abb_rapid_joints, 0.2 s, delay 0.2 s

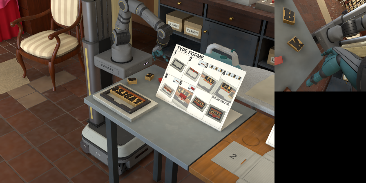R joints 26 15 21 98 5 92 168, 401 -13 97, 26 26 -93, -97 1 -26, 60, tips 12 -10 103, 13 89 104, 5 37 63. Torso joints 480. Base. Camera 1543 -1469 1044, -57 62 -53, 74 67 0
MoveAbsJ [26.3,15.0,21.5,97.7,5.5,91.7,168.5], vmax, fine, tool0;
g_MoveTo 60.2;
Set_thumb [12.3,-10.2,103.3];
Set_index [12.8,88.7,103.7];
Set_middle [4.9,36.5,62.7];
Set_torso [480.2];
Set_base [0.0,0.0,0.0];

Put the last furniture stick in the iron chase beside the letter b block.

MoveAbsJ [26.3,14.9,21.5,97.8,5.5,91.7,168.5], vmax, fine, tool0;
g_MoveTo 59.9;
Set_thumb [12.4,-9.6,103.6];
Set_index [12.8,89.0,103.6];
Set_middle [4.7,36.4,63.3];
Set_base [12.5,23.4,-2.1];
